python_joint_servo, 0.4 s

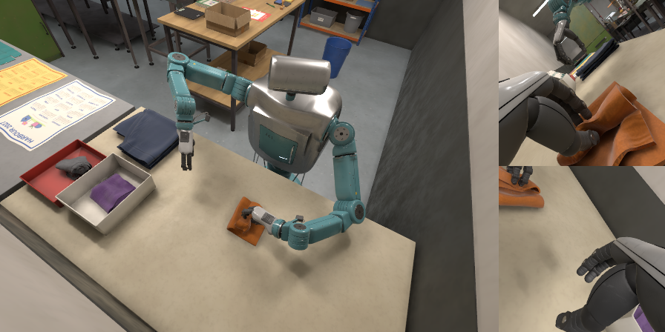R joints 139 69 -116 127 85 -52 28, 504 -229 918, 3 2 -100, 84 54 3, 60, tips 15 9 124, 21 84 126, 4 84 125. L joints 59 37 -36 92 108 -71 -58, 537 101 839, 0 -49 -87, -1 87 -49, 18, tips 16 -31 124, 21 -64 125, 4 -65 125. Torso joints 157. Base. Camera 907 268 1684, -54 -29 -79, -55 83 7
right.servo_j([2.427, 1.207, -2.018, 2.211, 1.487, -0.914, 0.492])
right.gripper.move(0.060)
right.move_thumb(0.015, 0.009, 0.124)
right.move_index(0.021, 0.084, 0.126)
right.move_middle(0.004, 0.084, 0.125)
left.servo_j([1.037, 0.645, -0.633, 1.607, 1.892, -1.231, -1.017])
left.gripper.move(0.018)
left.move_thumb(0.016, -0.031, 0.124)
left.move_index(0.021, -0.064, 0.125)
left.move_middle(0.004, -0.065, 0.125)
torso.move(0.157)
base.move(0.000, 0.000, 0.000)

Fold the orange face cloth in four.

right.move_thumb(0.016, 0.009, 0.124)
left.servo_j([1.064, 0.639, -0.649, 1.615, 1.873, -1.234, -0.979])
left.gripper.move(0.032)
left.move_thumb(0.015, -0.025, 0.125)
left.move_index(0.021, -0.068, 0.126)
left.move_middle(0.004, -0.068, 0.126)
